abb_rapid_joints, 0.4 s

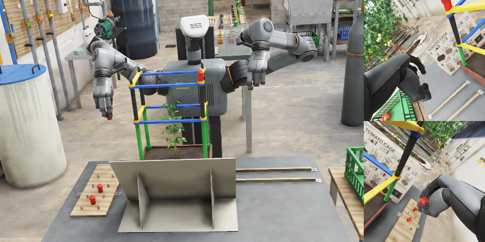R joints 49 130 -24 134 111 -52 39, 476 -305 340, 8 4 -100, 100 5 8, 15, tips 16 30 124, 25 60 125, 6 62 124, -14 43 56. L joints 126 111 -83 134 108 -80 42, 439 248 400, 0 1 -100, -98 18 0, 14, tips 17 -25 107, 26 -68 109, 6 -43 75, -13 -40 67. Torso joints 455. Base. Camera 1858 152 910, -91 -12 -40, -9 99 -8
T_ROB_R: MoveAbsJ [48.7,129.9,-24.3,133.9,110.9,-52.5,38.5], vmax, fine, tool0;
T_ROB_R: g_MoveTo 14.5;
T_ROB_R: Set_thumb [16.4,30.0,123.5];
T_ROB_R: Set_index [24.7,60.5,125.1];
T_ROB_R: Set_middle [5.6,61.6,124.2];
T_ROB_R: Set_ring [-13.6,43.1,56.2];
T_ROB_L: MoveAbsJ [126.0,110.6,-82.5,133.6,108.2,-80.5,41.7], vmax, fine, tool0;
T_ROB_L: g_MoveTo 14.1;
T_ROB_L: Set_thumb [17.3,-25.0,107.3];
T_ROB_L: Set_index [25.8,-67.7,109.3];
T_ROB_L: Set_middle [5.6,-43.5,74.8];
T_ROB_L: Set_ring [-13.1,-40.4,66.8];
Set_torso [455.3];
Set_base [0.0,0.0,0.0];

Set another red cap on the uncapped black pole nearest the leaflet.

T_ROB_R: MoveAbsJ [50.1,104.0,-7.8,124.3,102.3,-78.8,40.9], vmax, fine, tool0;
T_ROB_R: g_MoveTo 0.3;
T_ROB_R: Set_thumb [20.7,55.7,114.5];
T_ROB_R: Set_index [23.7,45.2,119.3];
T_ROB_R: Set_middle [5.6,52.0,120.2];
T_ROB_R: Set_ring [-13.3,42.3,56.5];
T_ROB_L: MoveAbsJ [126.0,110.5,-82.5,133.7,108.1,-80.4,41.8], vmax, fine, tool0;
T_ROB_L: g_MoveTo 14.3;
T_ROB_L: Set_thumb [17.2,-25.0,107.3];
T_ROB_L: Set_index [26.0,-67.8,109.3];
T_ROB_L: Set_middle [5.6,-43.5,74.2];
T_ROB_L: Set_ring [-13.1,-40.4,66.9];
